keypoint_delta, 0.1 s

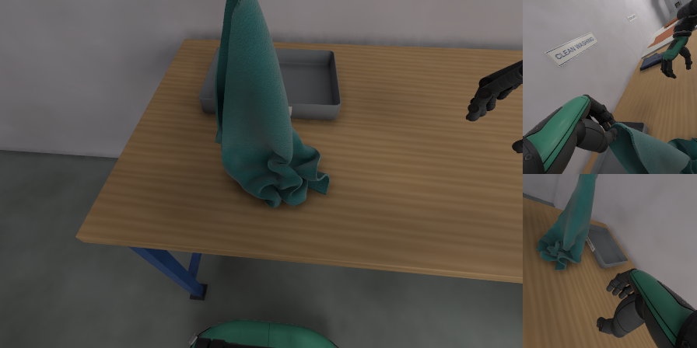R 326 245 250, -4 100 7, -50 -8 86, 51, tips 14 14 125, 21 80 126, 4 81 125, -13 81 122, -28 83 109. L -30 100 368, 33 92 22, -77 40 -50, 1, tips 16 -41 122, 21 -58 125, 4 -57 124, -12 -52 121, -27 -54 109. Base. Head 5 45. Camera 448, -1 81 58, 100 1 0

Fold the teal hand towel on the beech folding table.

R500500500502500496498499504t500500500i500500500m500500500r500500500l500500500 L505462495513493508506495503t501492497i499507497m500503499r500500500l500500500 B500500500 E500499
